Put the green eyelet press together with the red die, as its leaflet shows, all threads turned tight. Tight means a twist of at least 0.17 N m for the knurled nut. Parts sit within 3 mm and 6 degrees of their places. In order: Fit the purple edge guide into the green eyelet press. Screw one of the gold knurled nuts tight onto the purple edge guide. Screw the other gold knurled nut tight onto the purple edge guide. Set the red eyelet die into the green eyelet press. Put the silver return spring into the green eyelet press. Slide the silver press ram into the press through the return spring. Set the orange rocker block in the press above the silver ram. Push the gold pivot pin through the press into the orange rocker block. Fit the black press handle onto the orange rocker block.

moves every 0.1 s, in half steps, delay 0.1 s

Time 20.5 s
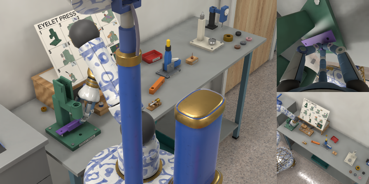C534 R437744559466587465593525473003t500489647i507503646m491505647e456631524

R500508500
R500510500
R500510500
R500510500
R500510500
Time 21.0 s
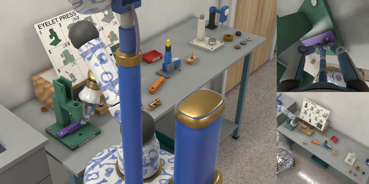C534 R437747559466587465593525473003t500489647i507503646m491505647e455632525

R500510500
R500508500
R500506500
hold
hold
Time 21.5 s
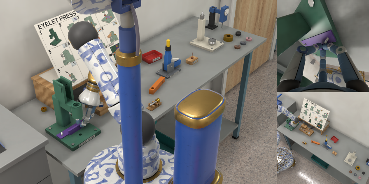C534 R437749559466587465593525473003t500489647i506503646m491505647e454633526

R501500502t499508496m508492494
R503500503t500503499i499500500m503497499
R505496502t500499500i501500500m499500500
R507490502t500499500i501501500m499501500
R510490503t500499499i502501500m499501499
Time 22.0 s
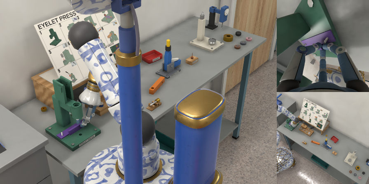C534 R438749559466587465593525473006t500487647i507503646m490506647e454633526

R512490504t500498499i503502500m498501499
R521486505t500495499i507504500m495503500
R534480507t500489499i512507500m491505500
R548474511t500485500i515509501m487507500
R559470511502498499500t500489500i512507501m489506500
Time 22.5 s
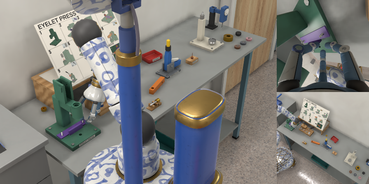C534 R442745560466587465593525473018t500481646i513507646m485509647e457631526

R563462503504494501500
R564454495507486502500i504502500
R554444483514474504500
R539436473519462506500
R520428467524450507500
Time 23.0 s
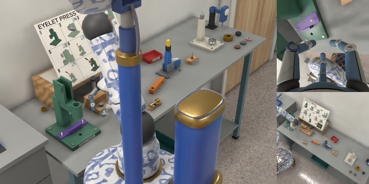C534 R459733560468589468595529488043t500470646i525514647m475515647e467623522

R505422471528442507500
R488420479528440507500
R475420490525440506500
R465420502525438504500
R456422509525438504500
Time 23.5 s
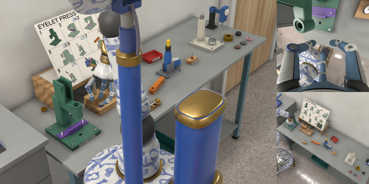C534 R457712555477594477585531543043t500470646i526514647m475515647e481611502

R450422515522438503500
R445422519520438502500
R442426522520438502500
R440432523520438502500
R441448525519438500500
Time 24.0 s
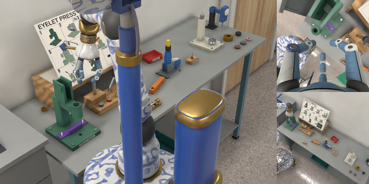C534 R444692560486598486546519587043t500470646i526514647m475515647e484610496

R437464526518436498500
R436480529516436497500
R434492529515436495500
R433498532515436495500e442522522
R433500532514436493500
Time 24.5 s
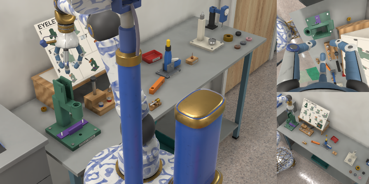C534 R427685567495600495490505599043t500470646i526514647m475515647e474613501

R431504533512438492500
R430514535512438492500
R428532538509438490500
R428548538509438488500
R430568535507442489500
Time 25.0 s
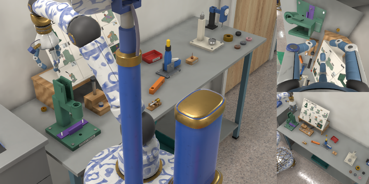C534 R411688576504600503442499582043t500470646i526514647m475515647e458621509

R433584534507446489500
R443598531505452490500
R449608531505458490500
R450614528506462492500
R454614527504464492500
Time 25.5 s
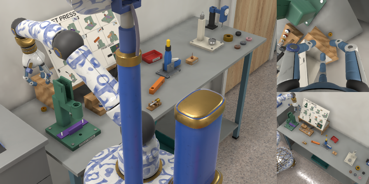C534 R394714585512599512410506543043t500470646i526514647m475515647e443637519

R464606523502470493500
R474598522502478495500
R487578517503486497500
R496558512
R500534506
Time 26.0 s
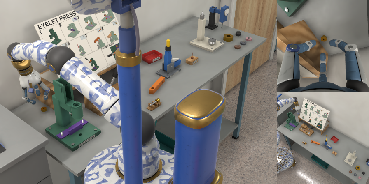C534 R387739591515598516403511523043t500470646i526514647m475515647e434654526

R503518503500500500500
hold
hold
hold
hold
hold
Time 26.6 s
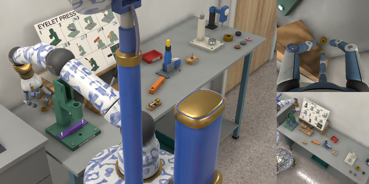C534 R387742591515598516403511523043t500470646i526514647m475515647e433657527

R499510503t500504500i496498500m504498500
R498524507
R502542512i496498500m504497500
R507554513t500504500i496498500m504497500
R505546509i496498500m504497500
R504530505t500504500i496498500m504498500
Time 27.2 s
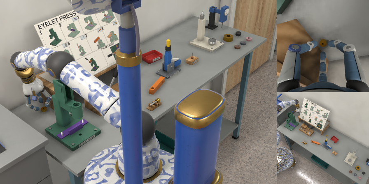C534 R387750593515598516403511523034t500475646i522512647m479512647e432662529

R503514503t500504500i496498500m505498500
Rt500504500i496498500m505498500
Rt500504501i496498500m505497500
Rt500502500i500499500m505497500
Rt500502499i497498498m503498498
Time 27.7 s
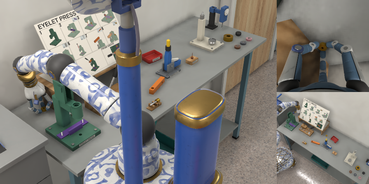C534 R388755594515598516403511523022t500480647i517510647m485509647e432664530

Rt500505497i492495496m507496495
R500498500t500508496i488494494m510494493
R499492498
R498484494
R495472479m509494496
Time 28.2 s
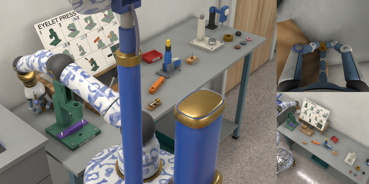C534 R388754594515598516403511523019t500481646i516509646m486508646e432663530

R492458460
R490444436
R492440416e505428435
R499444401e510424426
R512450394e520422425
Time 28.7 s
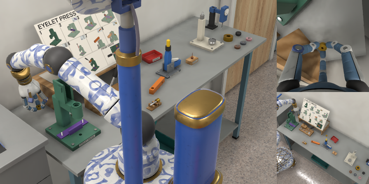C534 R386745584515598516403511523019t500481646i516509646m486508646e432651520

R536462396e534420429
R555474402
R571488405
R580500413
R579514430
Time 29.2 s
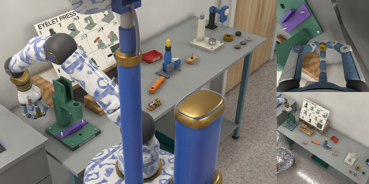C534 R396735556514598517403510523019t500481646i516509646m486508646e442630502

R573522447
R561530468
R550530487
R538528499
R529520503
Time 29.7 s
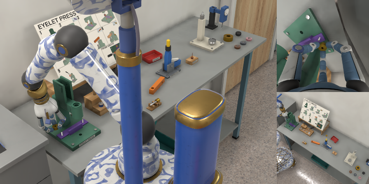C534 R412740544514598517403510523019t500481646i516509646m486508646e450623496

R518512504
R510506505
hold
hold
hold
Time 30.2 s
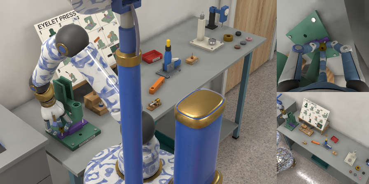C534 R418744545515598516403511523019t500481646i516509646m486508646e451623497

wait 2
R498498501
R497498503
R495500504
R496504501
R498508501
R500510500
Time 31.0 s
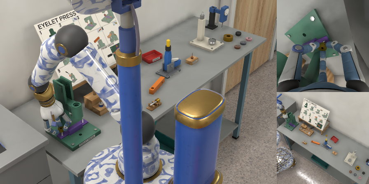C534 R417744545515598516403511523019t500481646i516509646m486508646e450623498

R500510500
R500508500
R500508500
R500510500
R500510500
